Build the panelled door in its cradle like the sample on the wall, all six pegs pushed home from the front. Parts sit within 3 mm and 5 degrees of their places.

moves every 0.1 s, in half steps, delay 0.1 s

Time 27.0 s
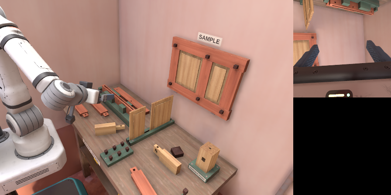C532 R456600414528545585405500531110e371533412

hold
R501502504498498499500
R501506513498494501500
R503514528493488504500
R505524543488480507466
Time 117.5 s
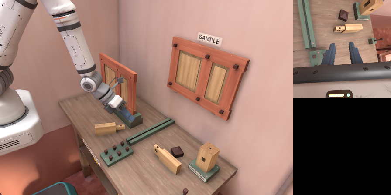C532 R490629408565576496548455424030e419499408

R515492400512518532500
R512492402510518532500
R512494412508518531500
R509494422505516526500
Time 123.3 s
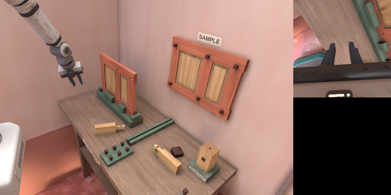C532 R410627481512594532595480523030e384498407

B452514521
B459513521
B468513521
B478513521
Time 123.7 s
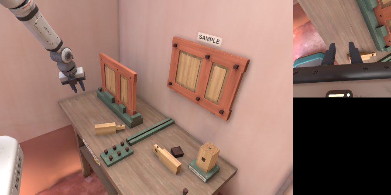C532 R419627462512594532595480523030e392498390

R500500502 B488513521
B494513516
R500502502 B496512502
R504500500500502500500 B496512483
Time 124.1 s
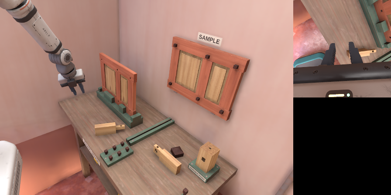C532 R419627458511594532595480525030e393498385

B496512463
R502500498 B496512443
B496512426
R502500498 B495512413
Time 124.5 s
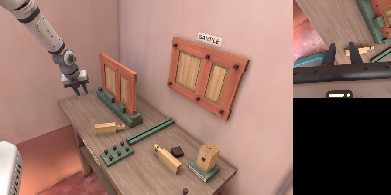C532 R426627455513594532596480519030e396499384

R502498498 B495511404
B495509398
R502502502 B495508391
R502500500 B494509386
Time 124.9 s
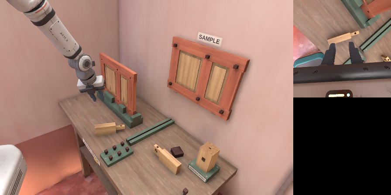C532 R451627442519594529598480501030e408498378

B496506385
B497504388
B497505390
B496506397
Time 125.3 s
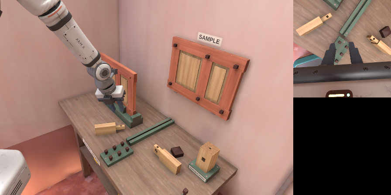C532 R477627420525594523596480479030e421498368

B498501415
R503504505 B499499425
B498502437
B499500451
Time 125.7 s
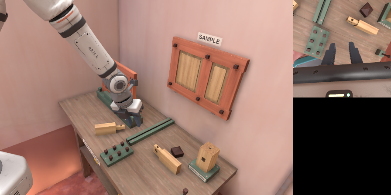C532 R496628397529594518589480460030e429499357

B500498468
R504504505
hold
R494496502
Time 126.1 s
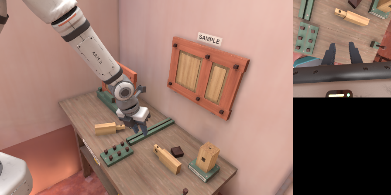C532 R501627387530594516586480453030e432499352

hold
hold
R499500498
hold
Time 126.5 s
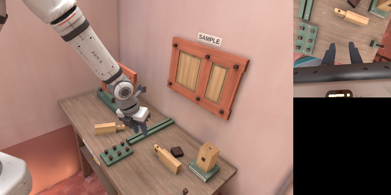C532 R500627387531594515586480452030e431498353

hold
hold
hold
R495504507503502500500 B500500500
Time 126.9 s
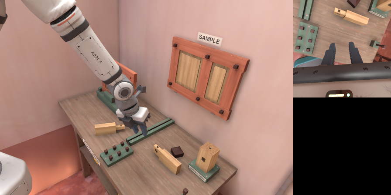C532 R500627387531594515586480452030e432499353

R487512518506506501500
R473524537508510501500
R463534553511516501500
R453546566517520502500
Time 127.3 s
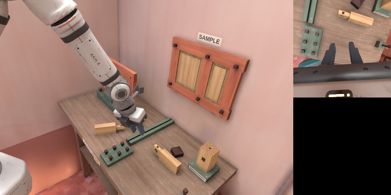C532 R497630392531593518583483447030e432499355

R446556574520524502500
R445564572520524502500
R448570572518524501500
R453578566518522501500
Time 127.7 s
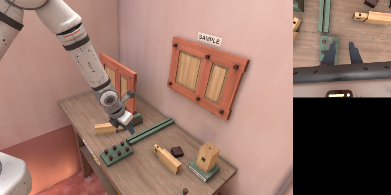C532 R486642406533591524573491432030e434505365

R460586555517520502500
R468584541512514503500
R477576529508510501500
R487556516506506501500
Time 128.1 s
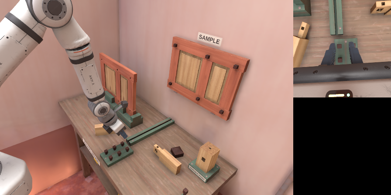C532 R479659416536589528564499423030e438517380

R495536507
R498516501
hold
hold
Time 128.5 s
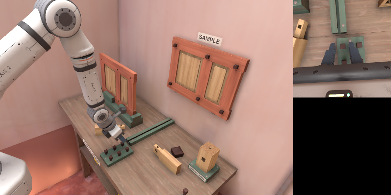C532 R478666418536588529562500422030e441524385

hold
R502506499
R502516499500498500500
R502526499
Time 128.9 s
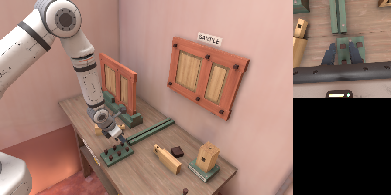C532 R478667418536588529562500422030e441524385

R502532499500498500500
R500528500
R499520498
R500508500
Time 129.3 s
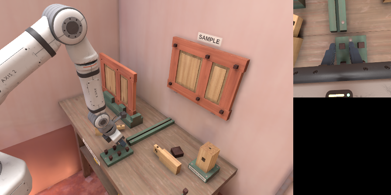C532 R478672418536588530563500423030e444529387

hold
R500500500
R500500500500500500470
hold
R500500500
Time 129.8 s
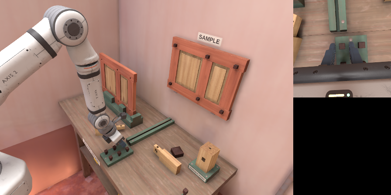C532 R478673418536588530563500423030e444530388

hold
hold
hold
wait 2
R500488500
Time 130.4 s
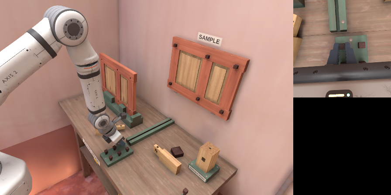C532 R478673418536588530563500423013e444530388

R500472500500498500500
R501444507499490498500
R501422514496480498500
R501412520492470496500
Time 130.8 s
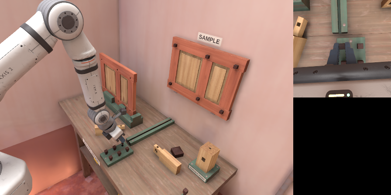C532 R478666419535588531567499426013e442526385

R499412521491464495500
R497420522488462494500
R497426522487462493500
R496438521485462491500
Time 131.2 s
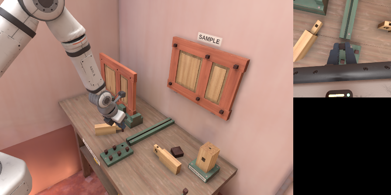C532 R478649423530590532583492445013e434512378

R496446524484462490500
R496458527481464489500
R497466528480466488500
R497474528480468485500
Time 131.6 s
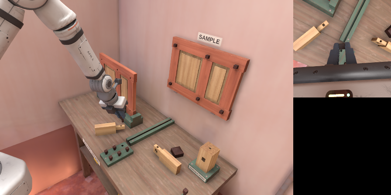C532 R477638428529591529593480470013e427506375

R498478530481470482500
R498482530481470479500
R495486529479470481500
R494488528481470479500
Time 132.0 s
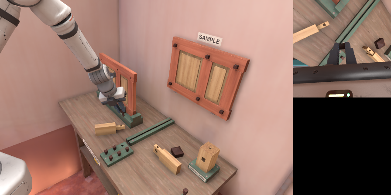C532 R476634434535591523594466494013e423505378

R493490526481470479500
R493494526483468478500
R493496526483468478500
R492500525483470478500
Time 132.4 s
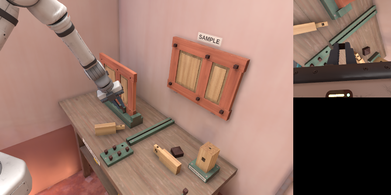C532 R475632439543588520586453519013e419506382

R492500525483470478500
R493502523484468480500
R495504522484468480500
R493506521485468478500
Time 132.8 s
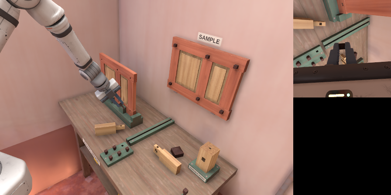C532 R474633444552583520571445543013e417508386

R492508522485468478500
R490508523484470477500
R492506522484470477500
R492508522486470476500
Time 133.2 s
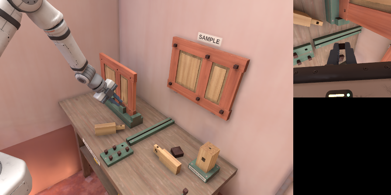C532 R472634449560577523550441563013e415510390

R493508521487472474500
R498512520486472473500
R499516518484472474500
R504520515483472475500
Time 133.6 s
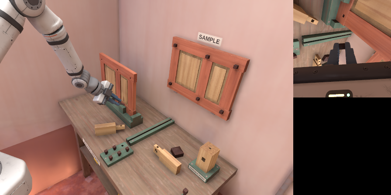C532 R471636453568568529525442577013e413514395

R506522513481472477500
R507526512481472477500
R507528512481472477500
R507530512480472478500
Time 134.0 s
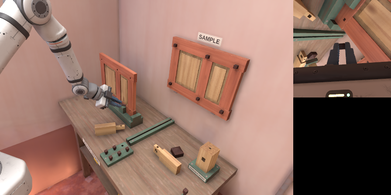C532 R472641456572560535500450587013e414520400

R506530511480472478500
R503532510480472478500
R503534510480470478500
R503536510478470479500
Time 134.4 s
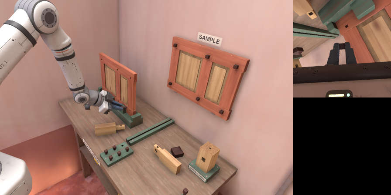C532 R473648458574554541475466591013e417528405

R503538510480472478500
R500538510481472479500
R499540511481470479500
R499536511482472481500
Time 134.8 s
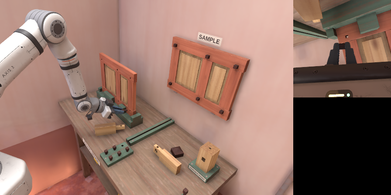C532 R474655461572550548453484587013e420536409

R500534510485476484500
R502524512488482489500
R505516509494488492500
R504506505
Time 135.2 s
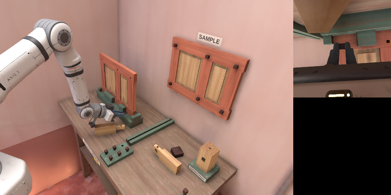C532 R474662463569547554439498579013e423543411

R503502500499498498500
hold
hold
R507498509500502500500
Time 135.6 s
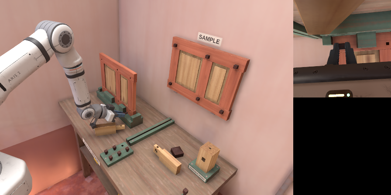C532 R474662463569547555438500578013e424545411

R515496516
R515496516500502500500
R513496510
R512498506
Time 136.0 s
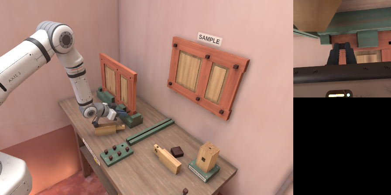C532 R477662466570547554439500579013e424545411

R510500502
R504500505
R501500507
R506500508
